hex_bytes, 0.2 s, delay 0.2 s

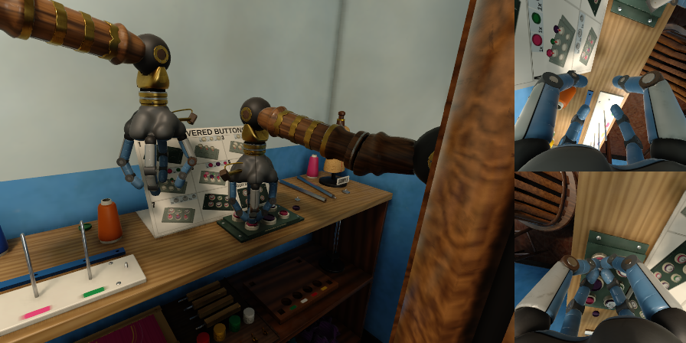R -1 340 694, 0 100 0, -11 0 99, 9, tips 0 -14 178, 15 -1 178, 0 15 178, -16 0 178. L -227 222 617, 0 100 0, 99 0 15, 70, tips 0 45 179, 45 0 179, 0 -45 179, -45 0 179. Base. Camera 392, 1 29 96, 100 -4 0

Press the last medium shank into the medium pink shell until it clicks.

800800800800800800EB98008278007E28007FC8007DF8008227FF800800800800800800800A49800800800800800800800800800800800800800800800
